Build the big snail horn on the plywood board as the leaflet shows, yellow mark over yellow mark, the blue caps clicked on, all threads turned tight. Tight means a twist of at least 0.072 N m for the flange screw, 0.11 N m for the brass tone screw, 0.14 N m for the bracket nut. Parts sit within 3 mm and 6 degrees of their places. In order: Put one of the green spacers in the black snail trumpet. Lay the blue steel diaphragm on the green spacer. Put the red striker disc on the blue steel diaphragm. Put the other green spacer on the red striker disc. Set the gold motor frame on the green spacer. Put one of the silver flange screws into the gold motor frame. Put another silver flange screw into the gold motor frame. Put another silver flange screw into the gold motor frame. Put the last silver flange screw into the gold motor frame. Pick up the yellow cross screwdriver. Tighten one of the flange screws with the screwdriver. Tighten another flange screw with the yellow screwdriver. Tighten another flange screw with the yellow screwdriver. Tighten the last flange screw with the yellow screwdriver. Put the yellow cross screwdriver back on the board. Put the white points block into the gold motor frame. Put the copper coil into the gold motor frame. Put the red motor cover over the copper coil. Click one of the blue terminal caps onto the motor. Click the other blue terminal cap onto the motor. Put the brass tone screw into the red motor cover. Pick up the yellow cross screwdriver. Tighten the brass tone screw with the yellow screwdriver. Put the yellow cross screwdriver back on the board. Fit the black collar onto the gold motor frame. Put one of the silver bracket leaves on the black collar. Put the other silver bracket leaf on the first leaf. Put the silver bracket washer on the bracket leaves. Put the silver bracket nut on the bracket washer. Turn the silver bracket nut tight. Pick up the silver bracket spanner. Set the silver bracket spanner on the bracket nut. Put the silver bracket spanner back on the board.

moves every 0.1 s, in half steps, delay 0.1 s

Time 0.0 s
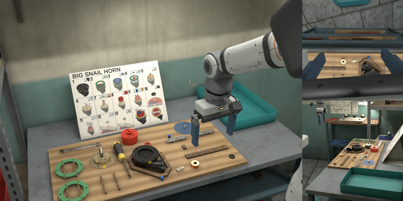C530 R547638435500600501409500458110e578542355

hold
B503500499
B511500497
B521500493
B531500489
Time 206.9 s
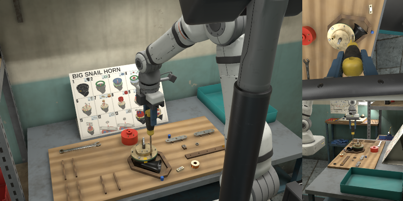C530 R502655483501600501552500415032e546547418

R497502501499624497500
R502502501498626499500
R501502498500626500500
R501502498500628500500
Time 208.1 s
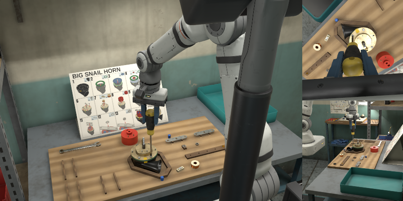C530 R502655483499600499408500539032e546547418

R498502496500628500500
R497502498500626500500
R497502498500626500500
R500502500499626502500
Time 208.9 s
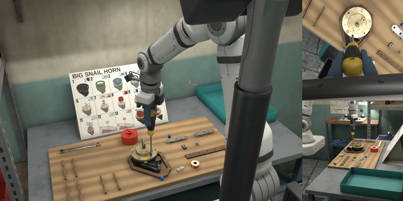C530 R501655483499600501555500584032e546547418

R500484500501458503500
R504492498501406503500
R500500500500380500500
R498500499500374500500
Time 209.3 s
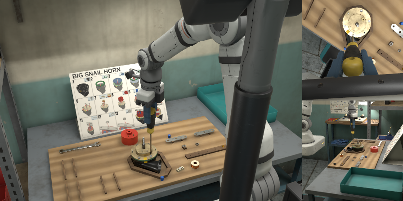C530 R502653483498600501539500592032e547546416

R498498499500374500500
R502498501499374502500
R502500501499374502500
R498500499500374500500
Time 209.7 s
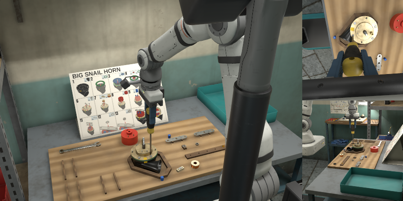C530 R501653483498600499454500589032e547546417

R498498499500374500500
R498498499500374500500
R502500501499374502500
R502500501499374502500
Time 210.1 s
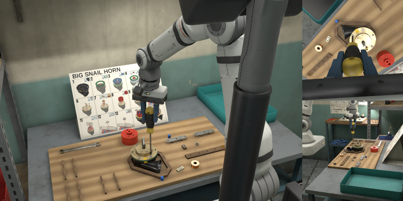C530 R501653483500600498402500522032e546547418

R500498500500374500500
R501498498502374501500
R500500500500374500500
R500500500500374500500
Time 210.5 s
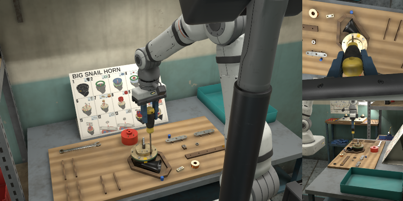C530 R501653483501600498421500438032e546547418

R500500500500372500500
R502500501499372502500
R502498501499374502500
R501498498502374501500
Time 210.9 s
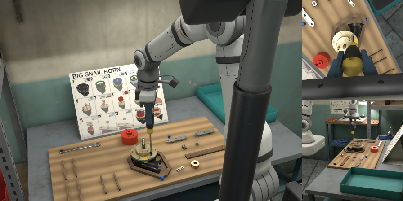C530 R501653483502600500498500400032e546547418

R501500498502374501500
R498500499500382500500
R499508502500422500500
R499516502
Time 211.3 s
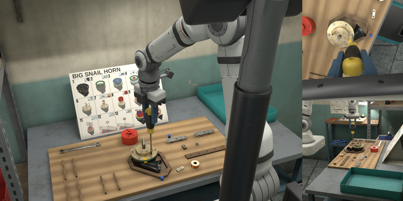C530 R502653483502600502574500433032e546546417

R501514498
hold
R500502500500500500500
hold
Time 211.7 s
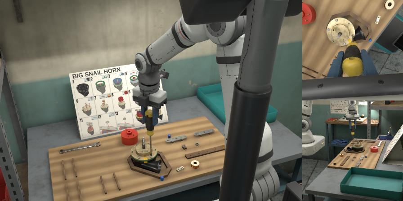C530 R501655483501600502583500444032e546547417

hold
R502502501500548500500
R503502499500598500500
R503502499500626500500
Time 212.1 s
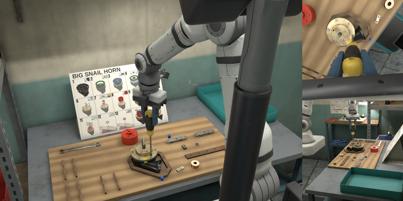C530 R501655483501600502577500437032e546547418

R499502497501628498500
R498502499499628497500
R500502500498628499500
R500502500498628499500
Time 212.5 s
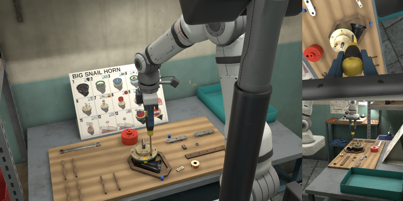C530 R501655483502600501501501400032e545547418

R502502497500626500500
R500502500498626499500
R502502501497626501500
R500502500497626501500
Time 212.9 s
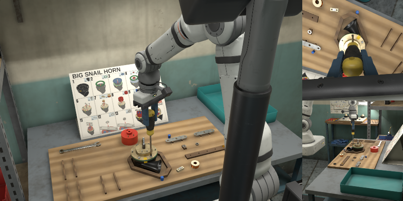C530 R501655483501600499423501436032e545547418

R501502496500626500500
R501502496500626500500
R500502500497628501500
R498502499497628501500
